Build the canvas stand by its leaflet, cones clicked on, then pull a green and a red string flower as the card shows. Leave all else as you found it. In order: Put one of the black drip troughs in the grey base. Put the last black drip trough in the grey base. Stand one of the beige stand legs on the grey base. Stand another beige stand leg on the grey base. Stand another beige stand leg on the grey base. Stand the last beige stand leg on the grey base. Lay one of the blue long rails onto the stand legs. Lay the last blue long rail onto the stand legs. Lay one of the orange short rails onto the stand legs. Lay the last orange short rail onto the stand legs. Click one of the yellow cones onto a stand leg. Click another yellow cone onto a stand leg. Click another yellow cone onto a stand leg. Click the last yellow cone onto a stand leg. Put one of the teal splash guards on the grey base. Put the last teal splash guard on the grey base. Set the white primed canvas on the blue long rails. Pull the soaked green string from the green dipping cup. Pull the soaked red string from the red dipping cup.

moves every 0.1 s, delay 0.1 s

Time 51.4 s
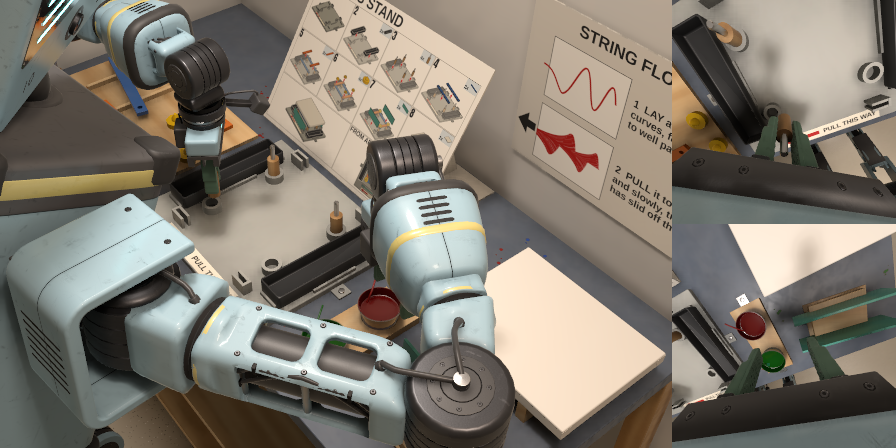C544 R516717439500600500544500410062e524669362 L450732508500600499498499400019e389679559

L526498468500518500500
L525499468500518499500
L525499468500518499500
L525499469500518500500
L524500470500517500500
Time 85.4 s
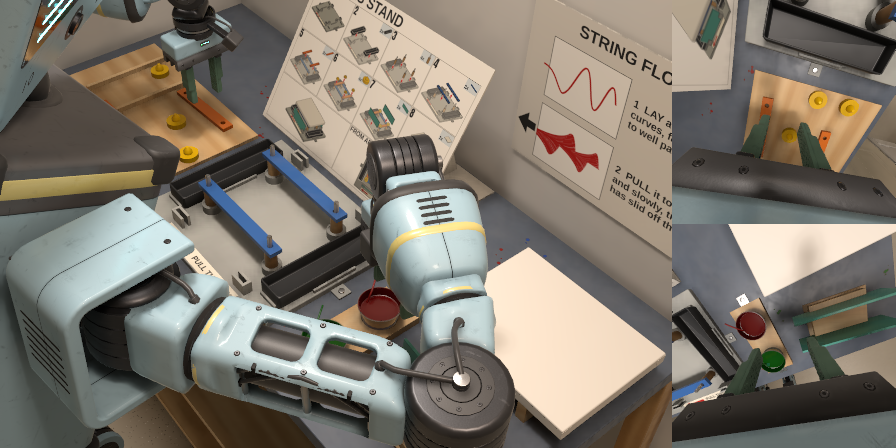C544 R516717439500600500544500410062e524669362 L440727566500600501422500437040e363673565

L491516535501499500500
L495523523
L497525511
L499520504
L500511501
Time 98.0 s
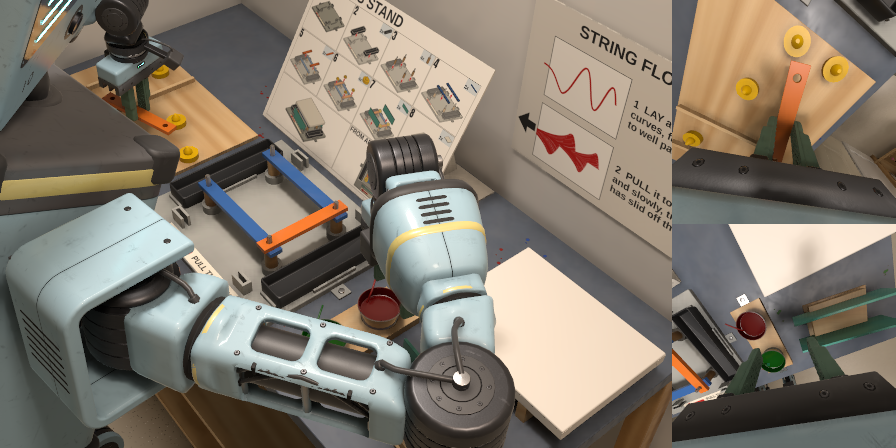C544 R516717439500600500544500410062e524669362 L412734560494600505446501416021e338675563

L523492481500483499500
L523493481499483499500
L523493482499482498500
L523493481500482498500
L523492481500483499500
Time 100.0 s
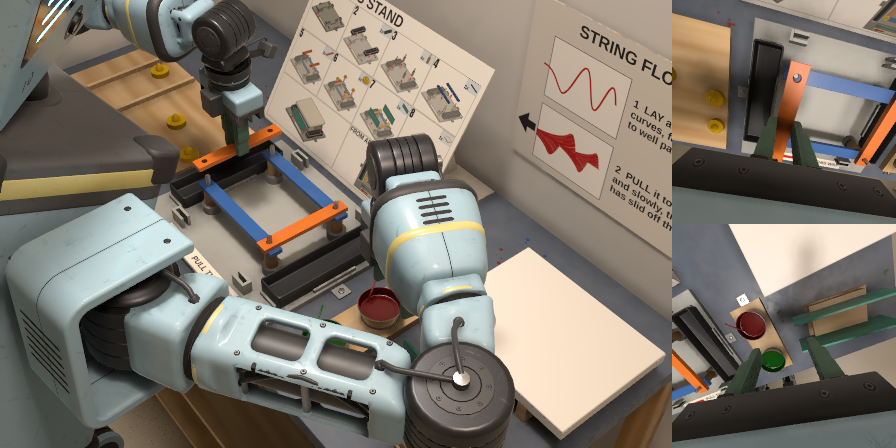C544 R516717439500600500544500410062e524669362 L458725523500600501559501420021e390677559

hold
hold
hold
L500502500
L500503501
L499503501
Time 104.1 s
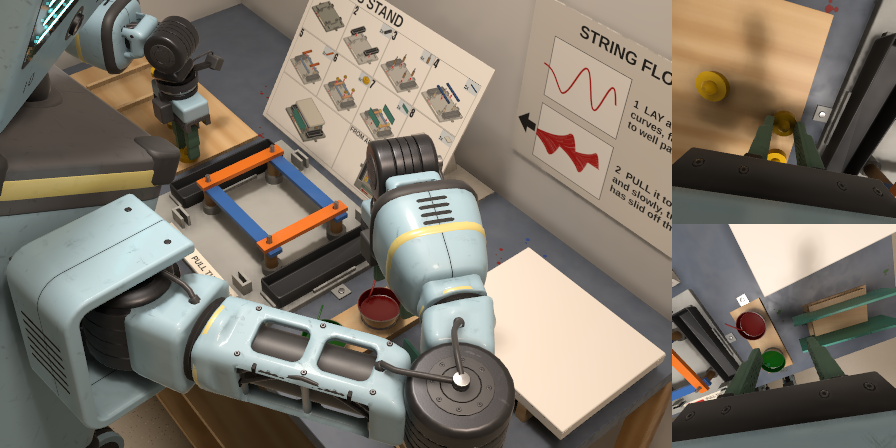C544 R516717439500600500544500410062e524669362 L433747549499600500560501420029e357684564

hold
L499502500500500500479
hold
hold
hold
L500499500
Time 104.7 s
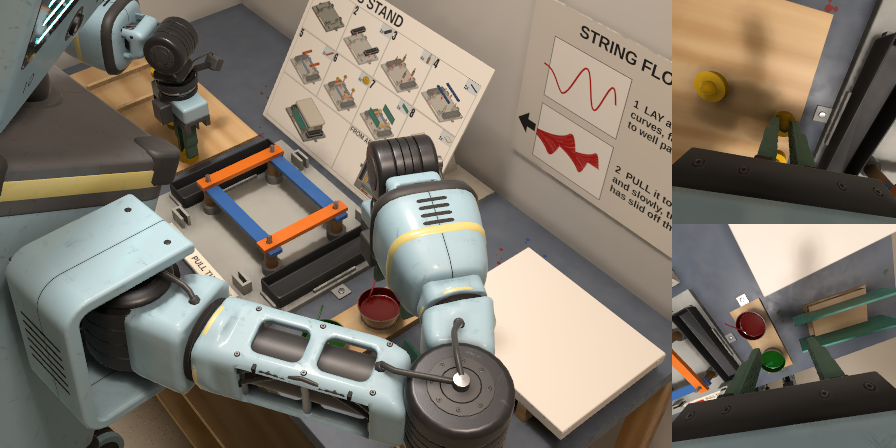C544 R516717439500600500544500410062e524669362 L433747549500600500559500420015e357684564

L500488500
L502473498
L510462492e510483503
L518458486e522482502
L528465478e534487499
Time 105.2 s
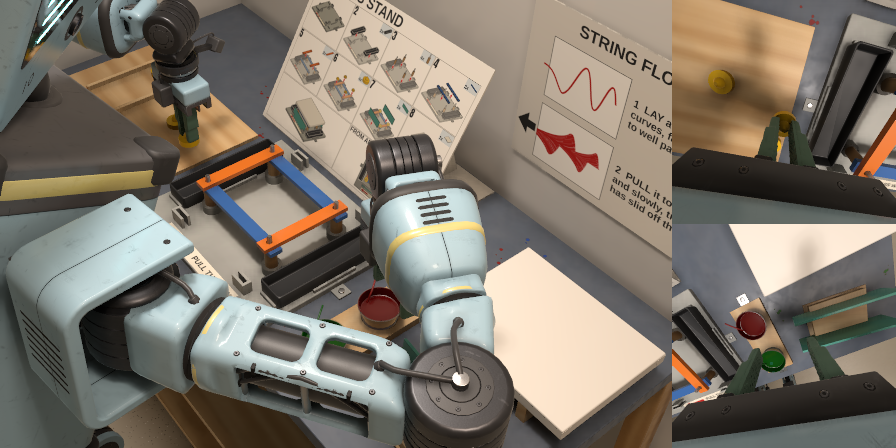C544 R516717439500600500544500410062e524670362 L437732546500600501560501420015e362678565

L536477472e543492496
L540487469e549495492
L541492467e548497489
L542493467
L542494467
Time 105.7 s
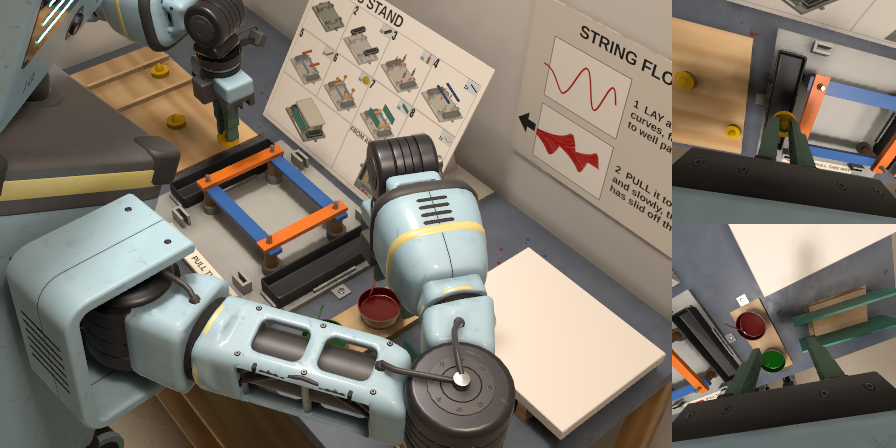C544 R516717439500600500544500410062e524669362 L456724531499600501560501420015e383675562

L542494467
L542494467
L541494468e541495473
L541494467e540492470
L541495467e539493466
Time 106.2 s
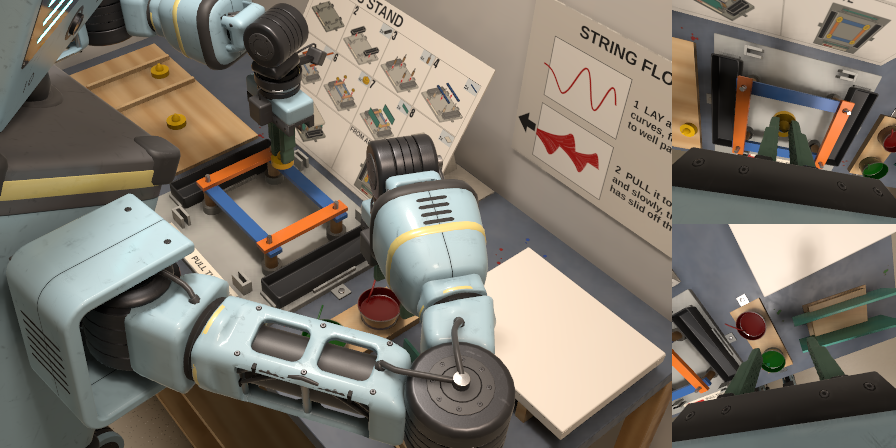C544 R516717439500600500544500410062e524669362 L481720510499600501560501420015e413673545

L540496469e535495464
L533502474e529498467
L524510481
L514516490
L506517496
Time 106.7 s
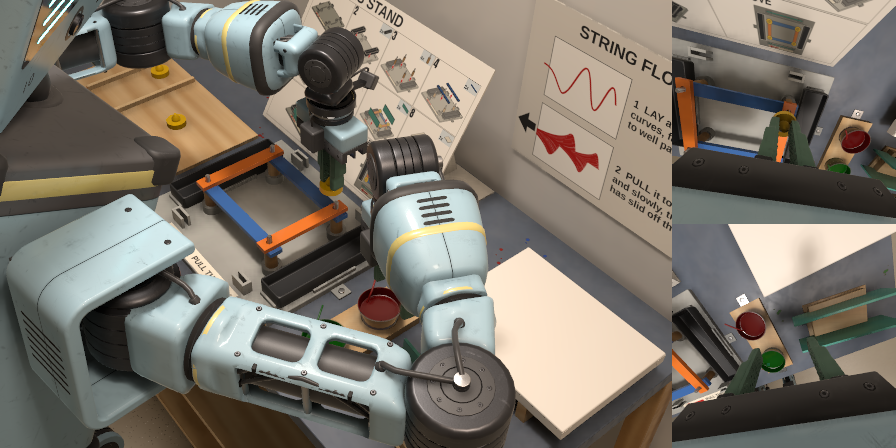C544 R516717439500600500544500410062e524669362 L497723498499600501559501420015e427673529

L501511500
L500504500
hold
hold
L500500500500500499500
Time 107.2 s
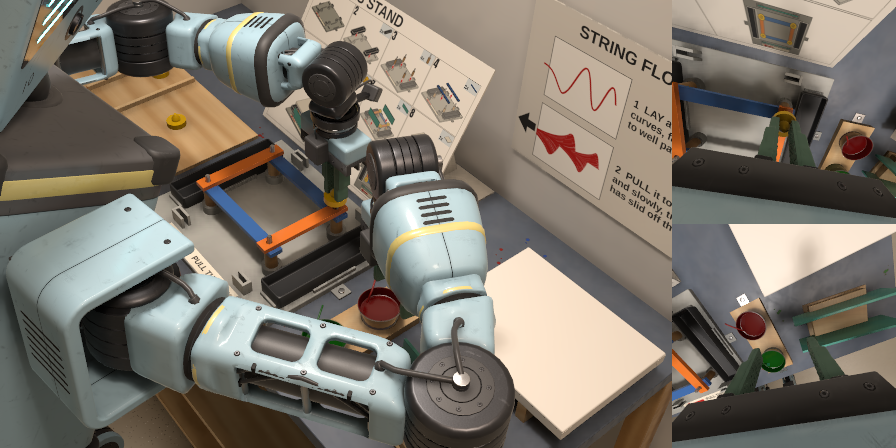C544 R516717439500600500544500410062e524669362 L497726498500600501560501420015e427675529

L500501499
L500502500
L500503500
L500504500
L500505500
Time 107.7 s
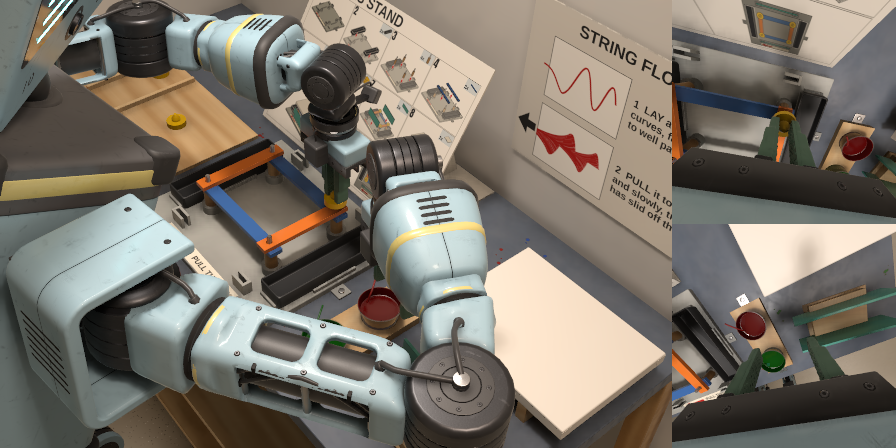C544 R516717439500600500544500410062e524669362 L497728498500600501560500420015e427675529

L500507500
L500509500
L500506500
hold
hold
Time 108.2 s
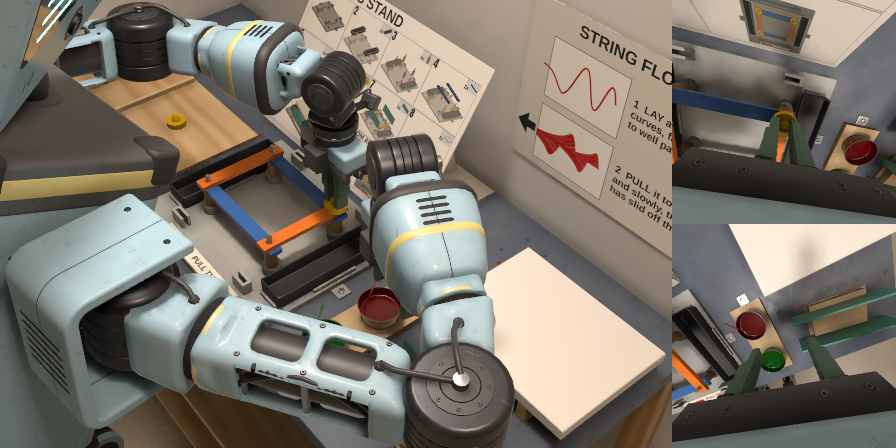C544 R516717439500600500544500410062e524669362 L497730498500600501560500420015e427677529

L500506500
L500510500
L500513500
L500516500
L500519501
L500520501
hold
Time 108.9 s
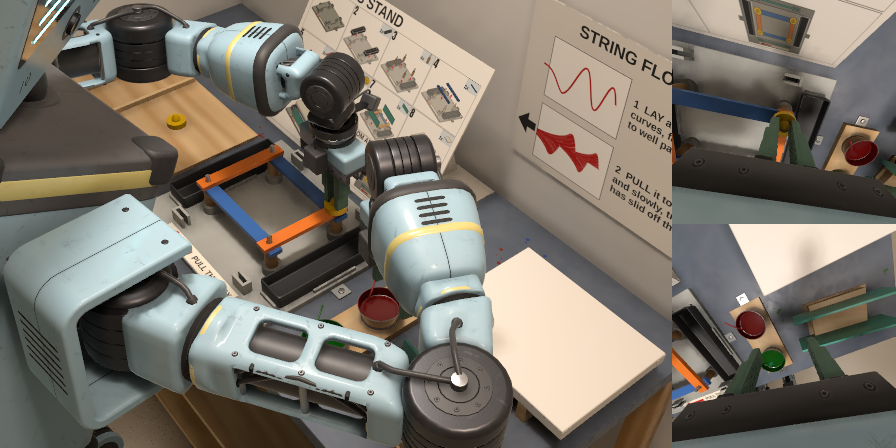C544 R515717439500600500544500410062e524669362 L497730498501600501560500420015e427677529

hold
L499515500
L499510500
L500506501
L500502501
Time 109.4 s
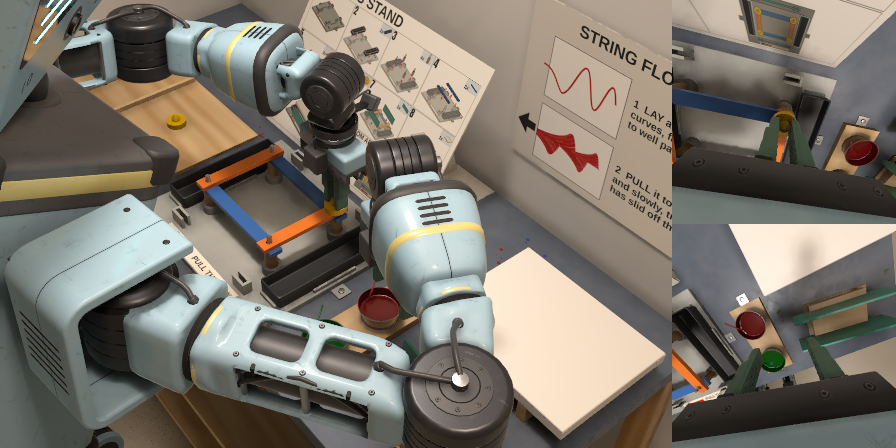C544 R516717439500600500544500410062e524670362 L497730498501600501559500420015e427678529

L500501500
hold
hold
L500501500500500500513
hold
hold
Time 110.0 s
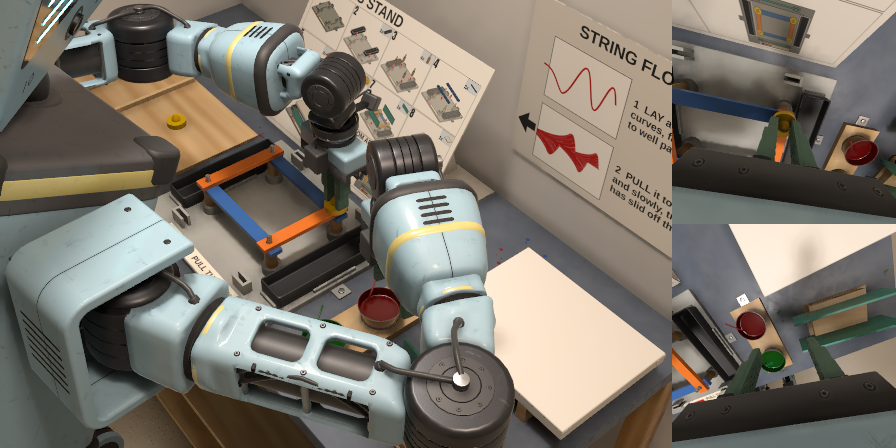C544 R516717439500600500544500410062e524669362 L497730498500600501560500420025e427678529

hold
L499494501e499493502
L498482501
L490475505
L474479514
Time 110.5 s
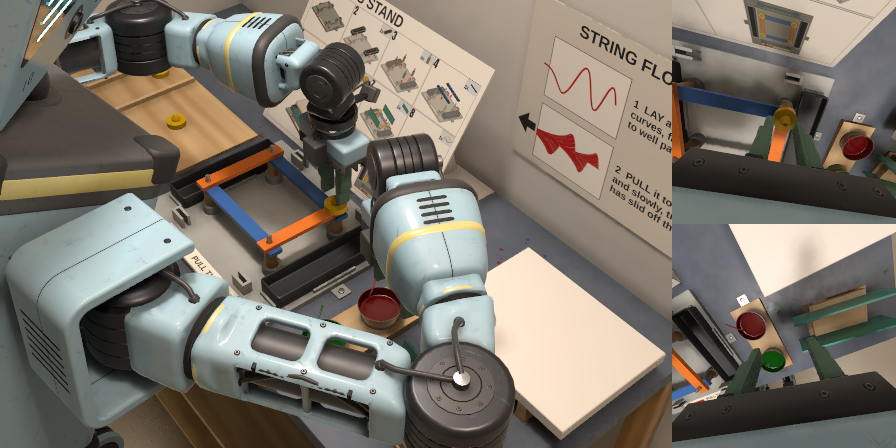C544 R516717439500600500544500410062e524669362 L496725498501600501559500420028e426675530

L461489521
L455500524e464502538
L454506524e460504536
L454507524e459506532
L453507524e456506529
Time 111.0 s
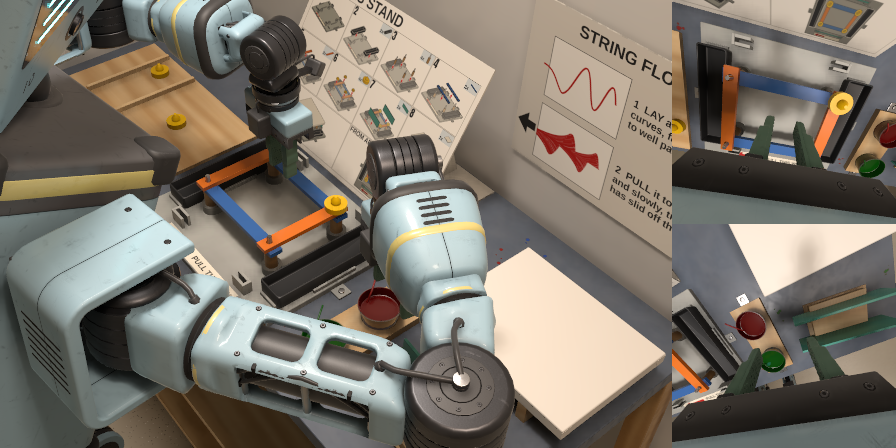C544 R516717439500600500544500410062e524670362 L474722510501600501560500420028e410674547

L452508525e454505526
L454507525
L454508524
L454508524
L453507525500500501500
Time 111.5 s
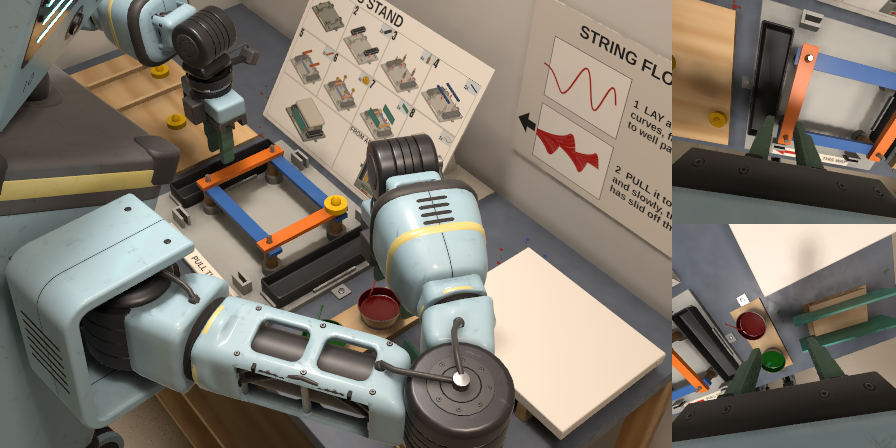C544 R516717439500600500544500410062e524669362 L449727523501600501560500420028e384677561

L454507524
L454507524e447497505
L458510522500500501500
L464516519
L475520513
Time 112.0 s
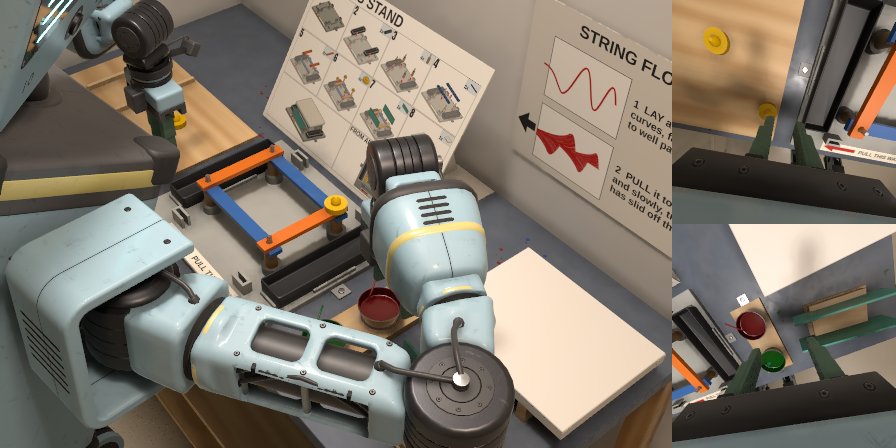C544 R516717439500600500544500410062e524669362 L424731536500600500560500420028e355677565

L487520507
L496516502
hold
hold
hold
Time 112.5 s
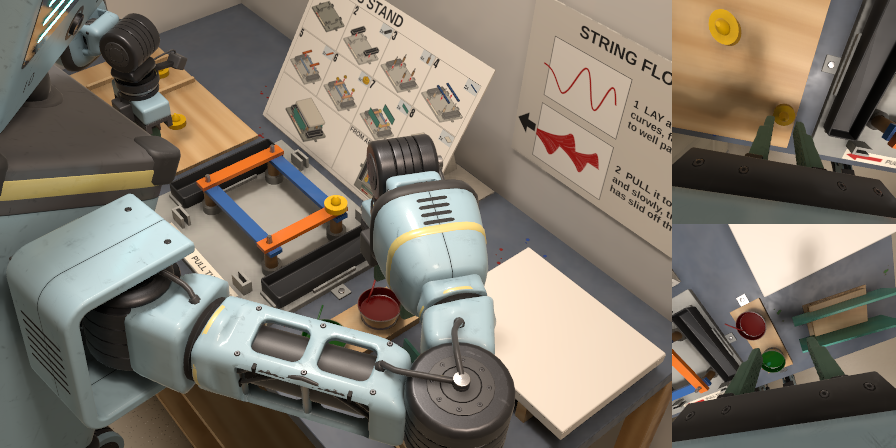C544 R516717439500600500544500410062e524669362 L419739539500600500560500420028e346680564

hold
L500509500
L500517500
L500519500
L500516501
L500509500
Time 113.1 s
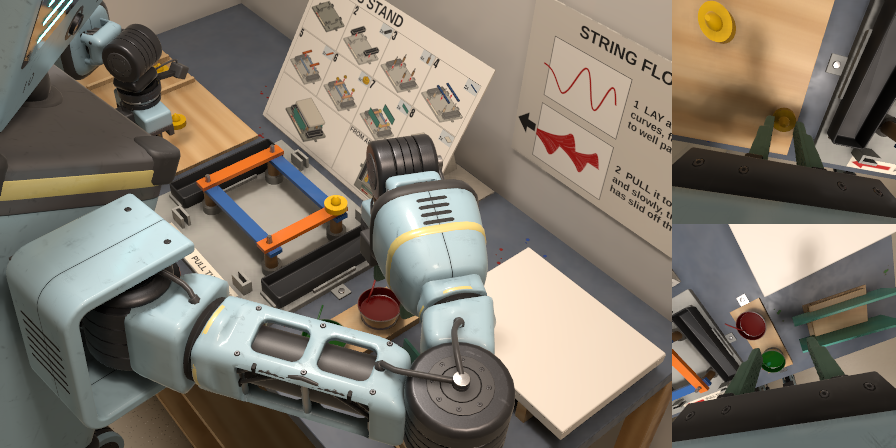C544 R516717439500600500544500410062e524669362 L419745539500600500560500420028e346684563

L500503500
L500501500500500500480
hold
hold
hold
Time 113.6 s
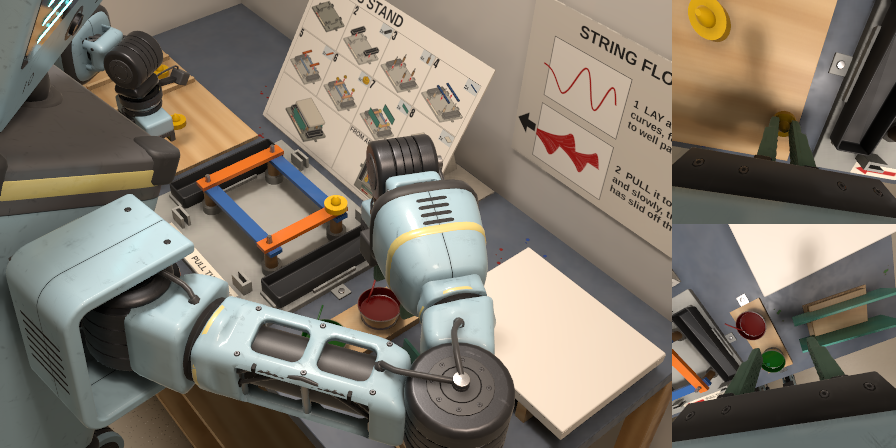C544 R516717439500600500544500410062e524669362 L419747539500600500560500420015e346684563

L500499500
L500488500
L502474498e502486503
L508463492
L514458484
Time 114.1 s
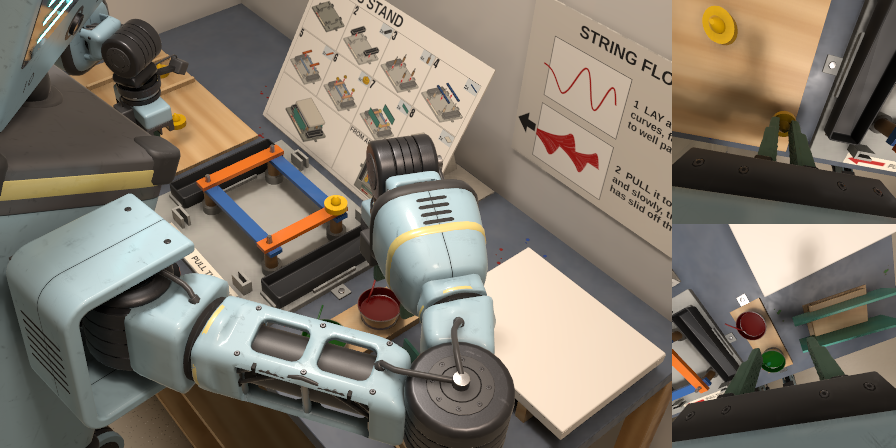C544 R516717439500600500544500410062e524669362 L420739538500600500560500420015e347681564

L523465475
L530475467
L533486463
L534491462e554497493
L534494461e554497489
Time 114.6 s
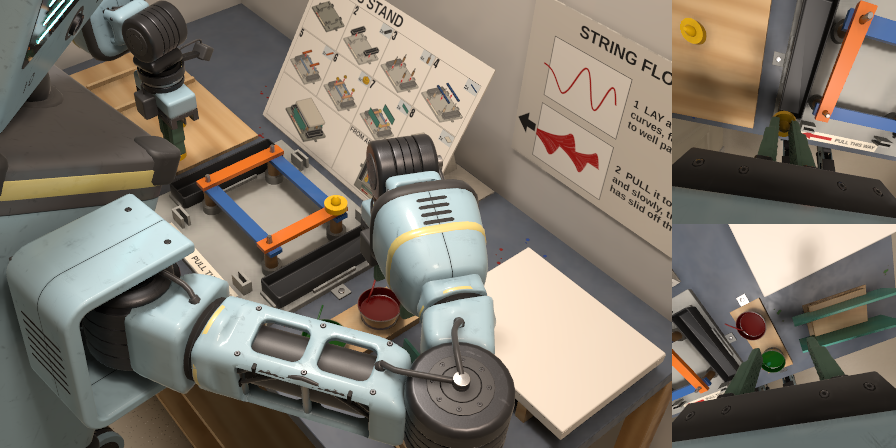C544 R516717439500600500544500410062e524669362 L435725522499600501560501420015e368677565

L535494462e552497486
L535494461499500500500e551498482
L535494462e548497479
L535494461
L534494461
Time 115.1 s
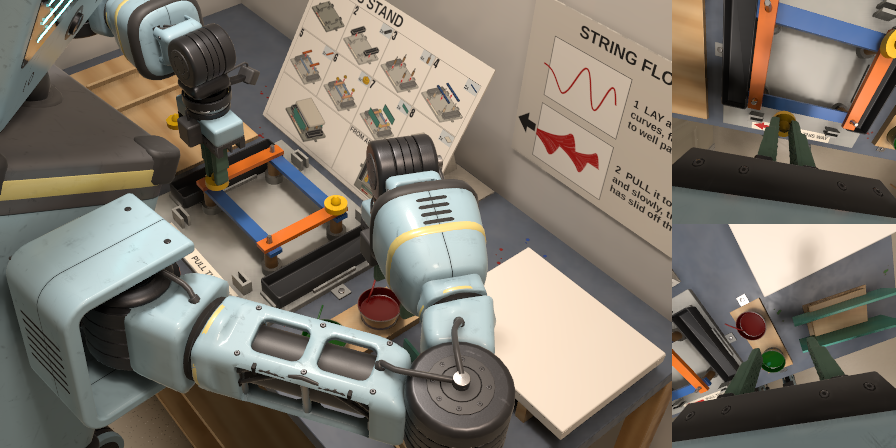C544 R516717439500600500544500410062e524669362 L454721500499600500560501420015e397675556

L534493461
L533495464
L527503471
L519511479
L511516488
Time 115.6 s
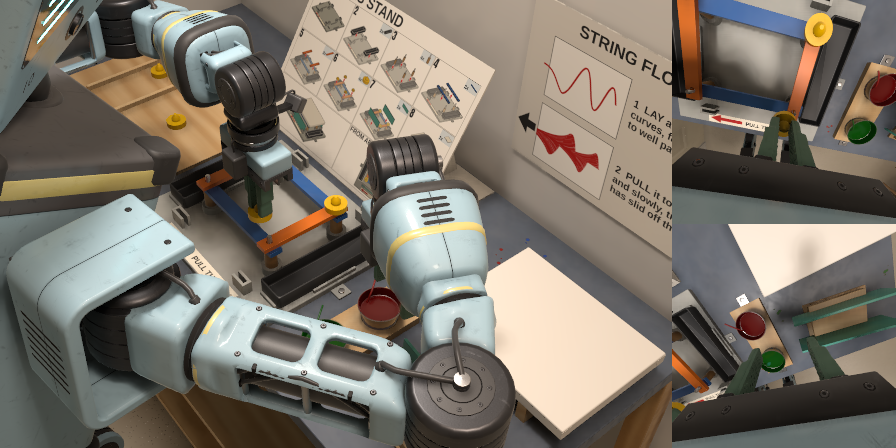C544 R516717439500600500544500410062e524669362 L471721481499600501560501420015e420675537

L505516495e503505496
L501510499
hold
hold
hold
L500502501
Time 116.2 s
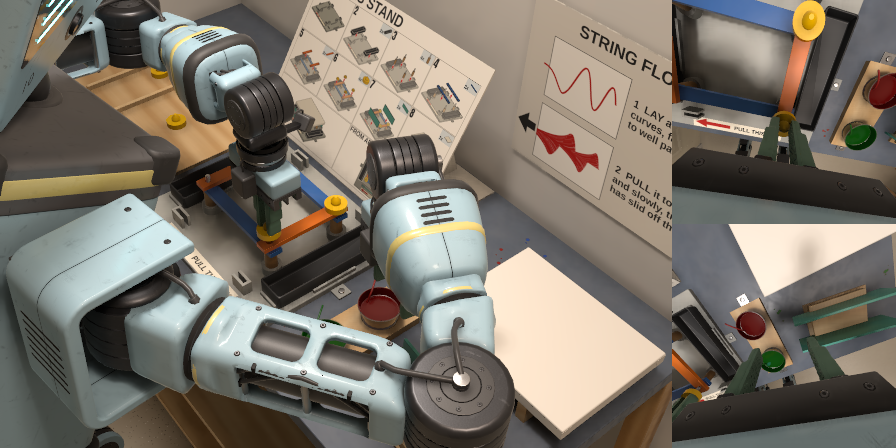C544 R516717439500600500544500410062e524669362 L473725479499600500560501420015e421676536

L500504501501500499500
L500504500
L500504500
L500504500
L500505500
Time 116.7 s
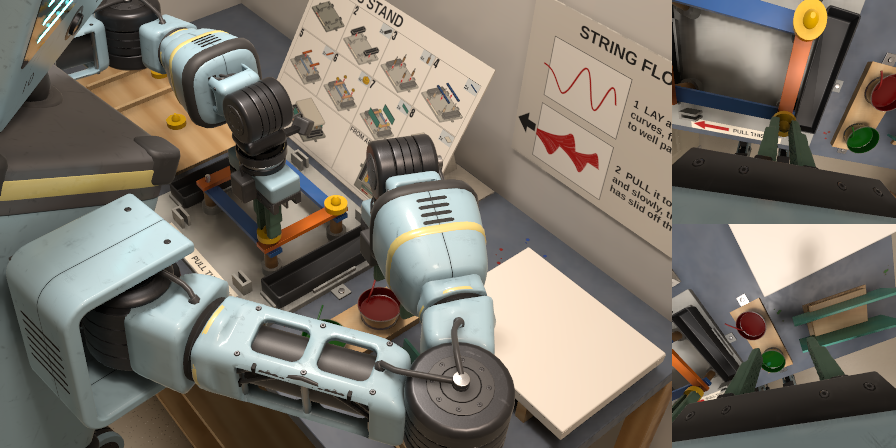C544 R516717439500600500544500410062e524669362 L473728479500600501560501420015e421677536

L499508500
L499509500
L500506500
hold
hold
L500506500
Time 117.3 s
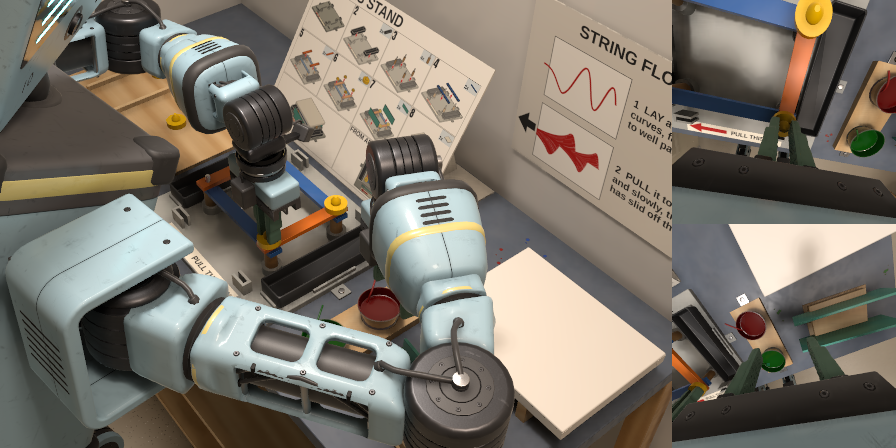C544 R516717439500600500544500410062e524669362 L472730479500600501560501420015e421679536

L500510500
L500513500
L500515501
L500518501
L500520501
hold
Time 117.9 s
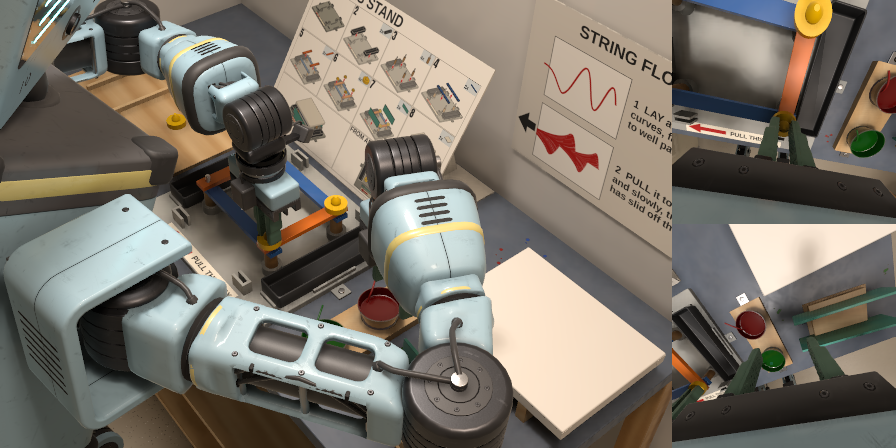C544 R515717439500600500544500410062e524669362 L472730479501600501560500420015e421679536

hold
L500515501
L500510501
L500506501
L500502501
hold
L500502500
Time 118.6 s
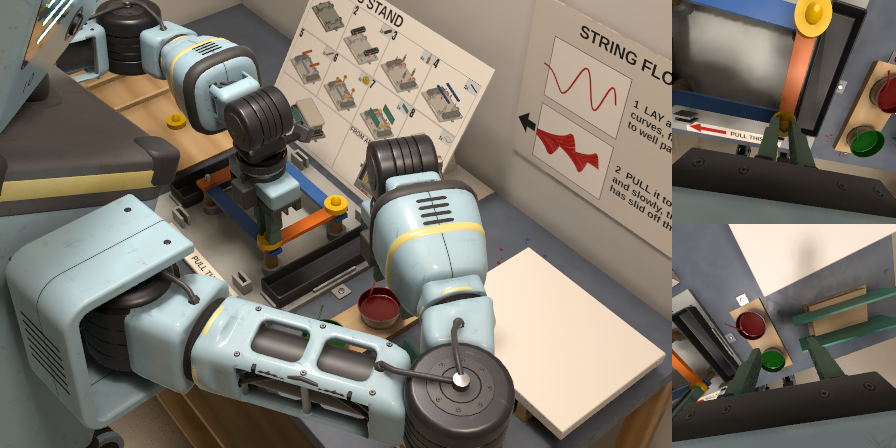C544 R516717439500600500544500410062e524669362 L472730479500600501560500420015e421679536

hold
hold
L500502500500500500513
hold
hold
hold
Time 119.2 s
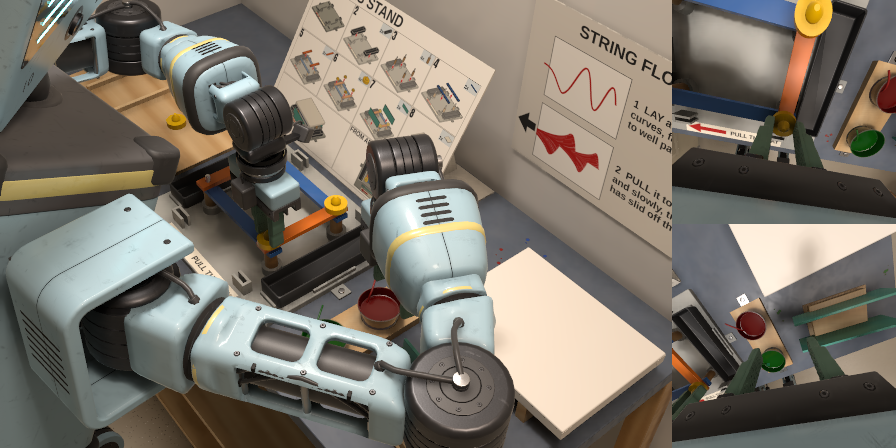C544 R516717439500600500544500410062e524669362 L472730479500600501560500420028e421679536

L500495501
L499482502
L495474511
L487478527e482485521
L482487540
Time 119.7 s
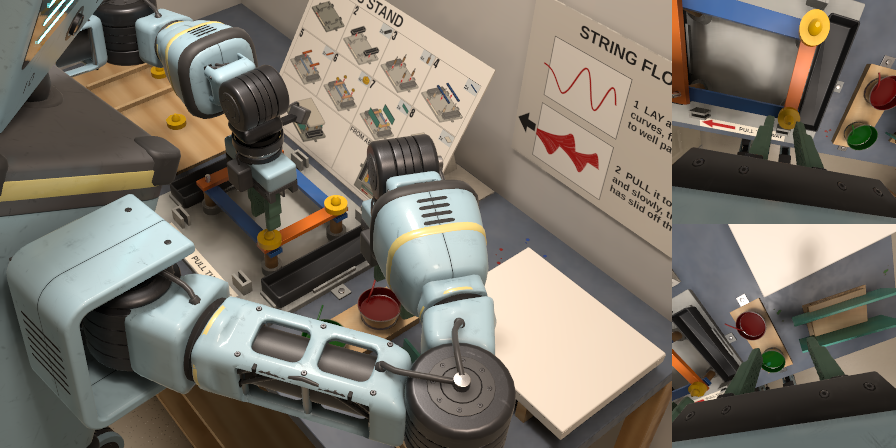C544 R516717439500600500544500410062e524669362 L471723483501600501560500420028e419676538

L479497546
L478503548
L478505548
L478505548
L478504548e461499519
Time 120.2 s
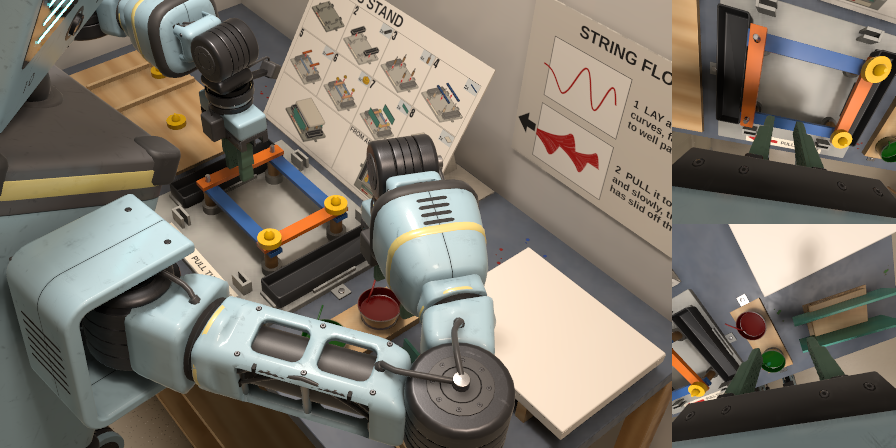C544 R516717439500600500544500410062e524669362 L459722509501600501560500420028e400675554

L478504548e460497517
L478504548
L477505548500500501500
L477504549
L478504548
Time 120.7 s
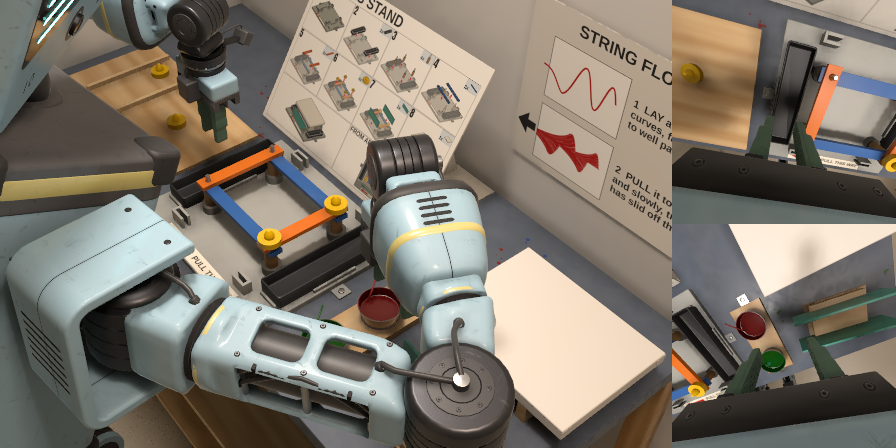C544 R516717439500600500544500410062e524670362 L447724535500600500560500420028e377675563

L478504548
L478504548e469495503
L478504547
L479504547
L478505548
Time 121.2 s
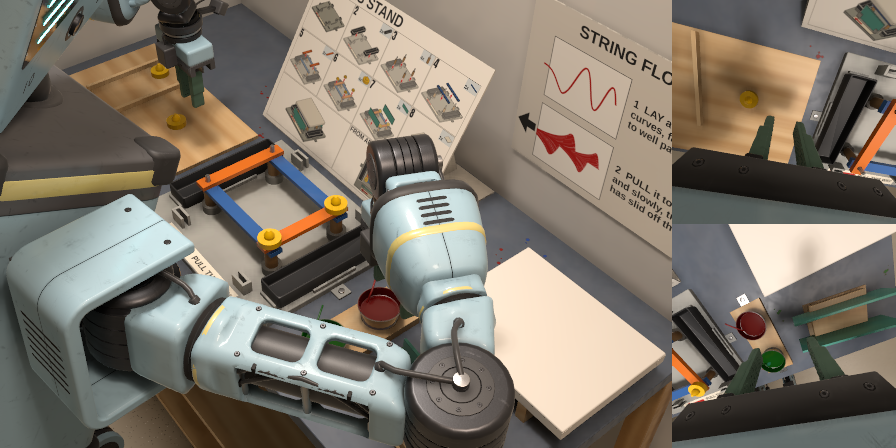C544 R516717439500600500544500410062e524670362 L435726562500600500560500420028e359674565

L478504548
L478504548
L478504548
L478504548501499501500e493497499
L478504547e497496500
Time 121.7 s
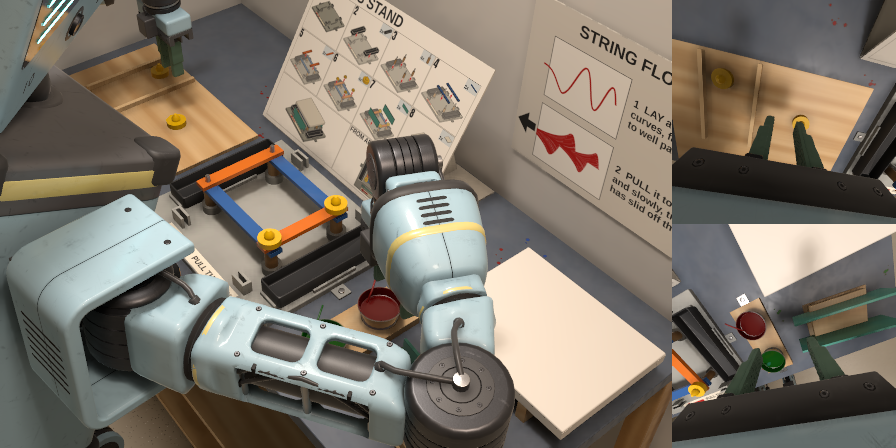C544 R516717439500600500544500410062e524670362 L422729589500600500560500420028e349675565

L478504548e500498500
L479508545
L483513538
L488518526
L495520513
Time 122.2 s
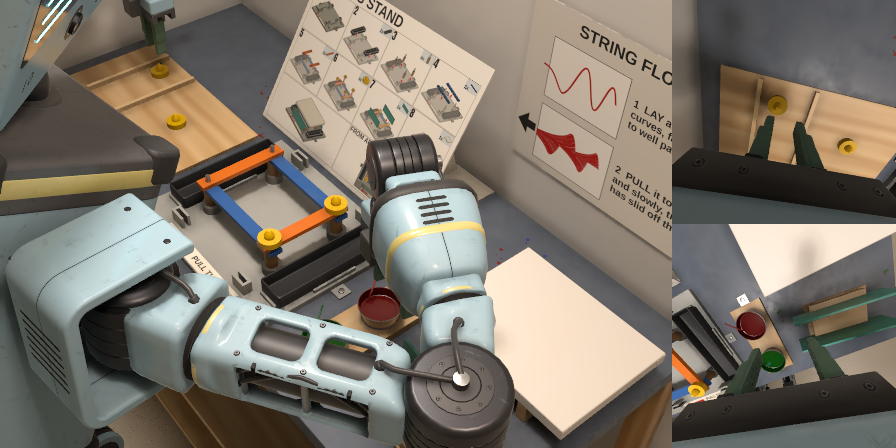C544 R516717439500600500544500410062e524669362 L412734612499600500560500420028e350675565

L499516504
hold
L500501500
hold
hold
L501509500
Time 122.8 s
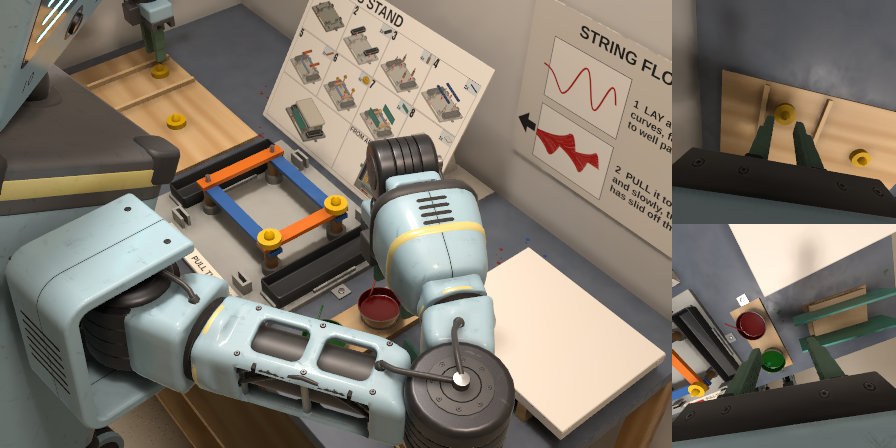C544 R516717439500600500544500410062e524669362 L411739614499600501560501420028e352677565

L501517500
L501519500
L501516500
L500509500
L500503500
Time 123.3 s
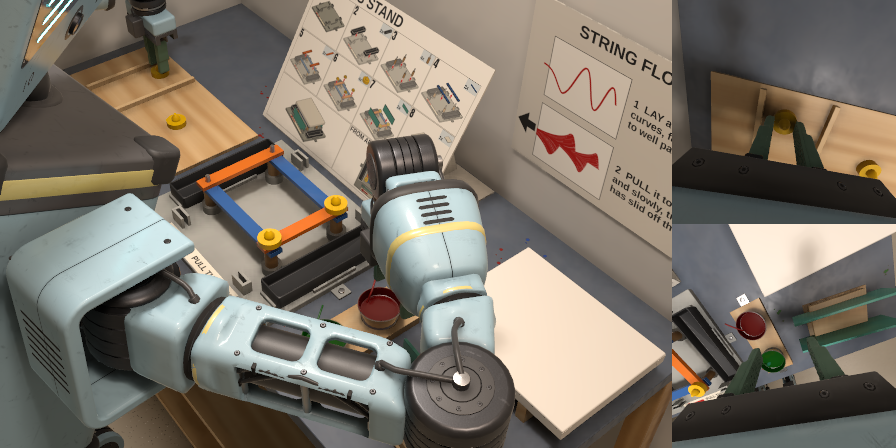C544 R516717439500600500544500410062e524669362 L411747614499600500560501420028e353681564

hold
L500501500500500500480
hold
hold
hold
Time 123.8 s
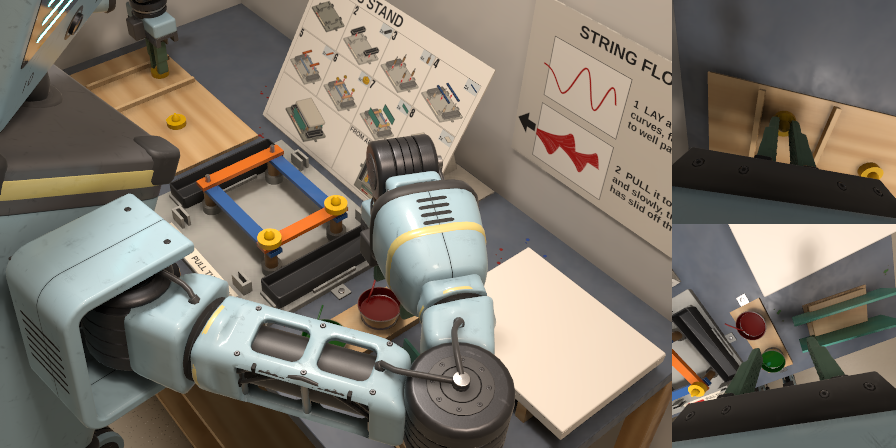C544 R516717439500600500544500410062e524669362 L411747614499600500560501420015e353681564

L500499500
L501488498
L505475493
L515473480e498487502
L525478467e502489502
L530484460e505494501
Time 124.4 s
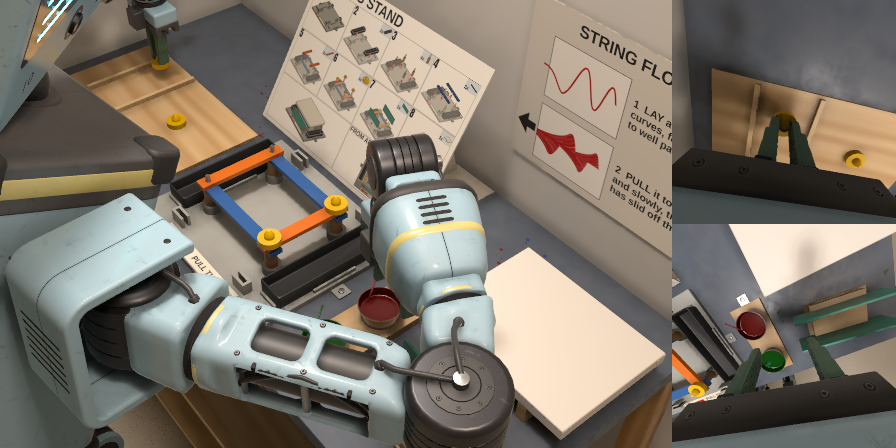C544 R516717439500600500544500410062e524669362 L414739610499600501560501420015e352677565

L532488458
L532489458
L531489458
L531490458
L531490458e523496500
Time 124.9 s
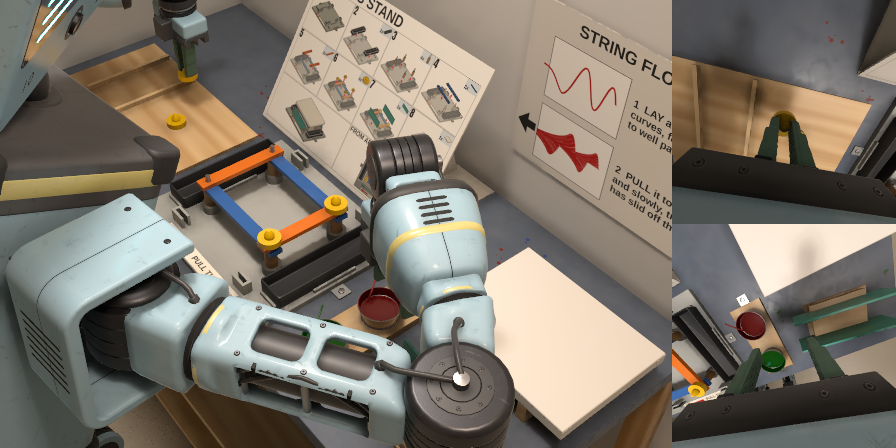C544 R516717439500600500544500410062e524669362 L433731585499600501560502420015e360676565

L532489458e526495499
L532489458e528496498
L531490458499500500500e531498496
L531490458e531496495
L532489458
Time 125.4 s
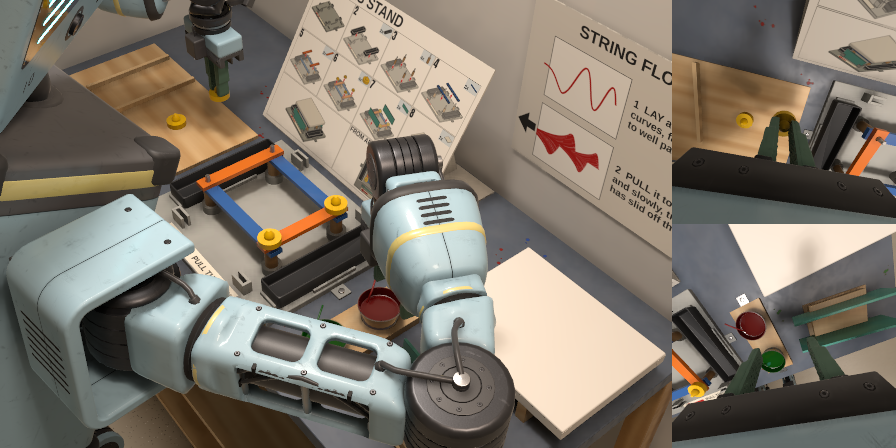C544 R516717439500600500544500410062e524669362 L450725561499600501560501420015e376673564

L531490458
L531489458
L530491460
L526498466
L519507474
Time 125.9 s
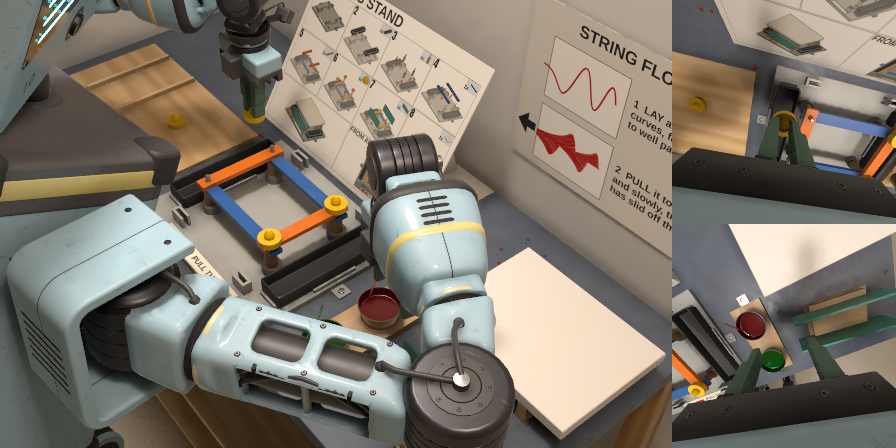C544 R516717439500600500544500410062e524670362 L466720541499600501560501420015e391672559

L511514485
L505516495e504505497
L501511499
hold
hold
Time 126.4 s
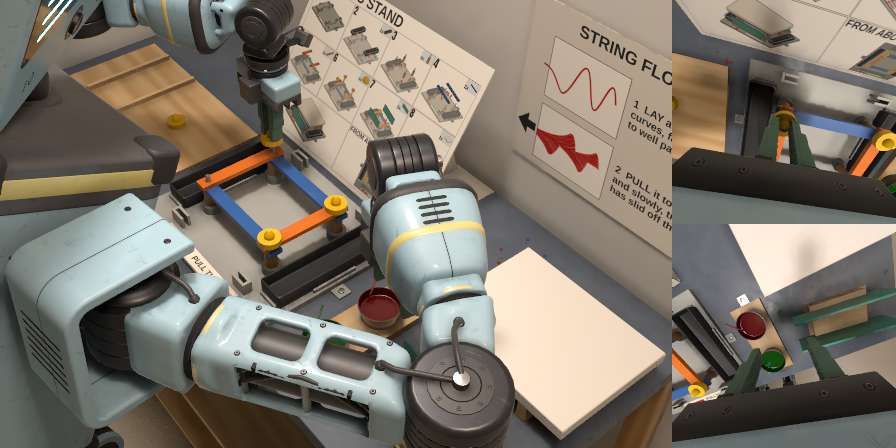C544 R516717439500600500544500410062e524669362 L471725533499600500560501420015e398675555

hold
L500502500
L499503499500500499500
L499504499
L500504500
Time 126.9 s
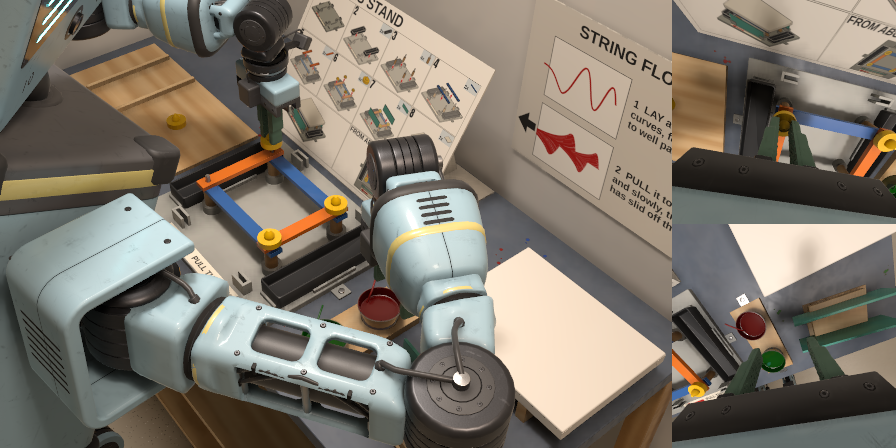C544 R516717439500600500544500410062e524669362 L471727533500600500560501420015e398675555

L500505500
L500505500
L500507500
L500509500
L500507500
